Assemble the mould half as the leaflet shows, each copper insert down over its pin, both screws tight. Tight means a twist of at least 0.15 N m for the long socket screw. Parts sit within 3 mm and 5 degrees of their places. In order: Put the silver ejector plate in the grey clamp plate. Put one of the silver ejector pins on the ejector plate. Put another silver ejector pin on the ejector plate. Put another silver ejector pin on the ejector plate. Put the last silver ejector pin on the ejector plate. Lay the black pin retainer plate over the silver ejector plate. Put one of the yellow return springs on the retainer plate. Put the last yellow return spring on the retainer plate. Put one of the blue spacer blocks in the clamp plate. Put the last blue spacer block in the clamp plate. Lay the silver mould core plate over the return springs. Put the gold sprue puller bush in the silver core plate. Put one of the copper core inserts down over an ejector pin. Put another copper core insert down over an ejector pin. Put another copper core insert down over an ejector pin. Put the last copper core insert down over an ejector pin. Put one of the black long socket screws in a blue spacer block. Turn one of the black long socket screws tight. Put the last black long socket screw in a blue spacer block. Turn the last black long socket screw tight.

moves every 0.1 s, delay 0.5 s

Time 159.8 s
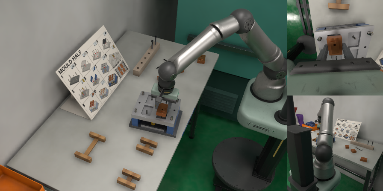C546 R519751467496600504405495530044e596662507

R500503500
R500502500
R501500499
R501499498
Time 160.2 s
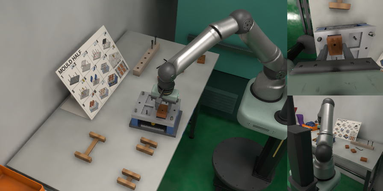C546 R519753468497600504405496530044e595663507

R501500498499500500500
R501501500
R500503500498500499500
R500504500498500498500
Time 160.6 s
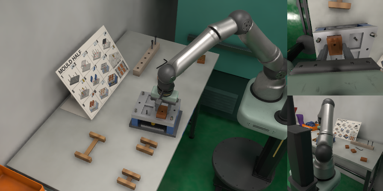C546 R519755468497600504405496530044e595663507

R500504500498500498500
R500503501498500499500
R500502501498500499500
hold
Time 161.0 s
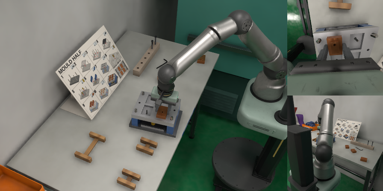C546 R519756467497600503405496530044e595663507

hold
R500498500
hold
hold
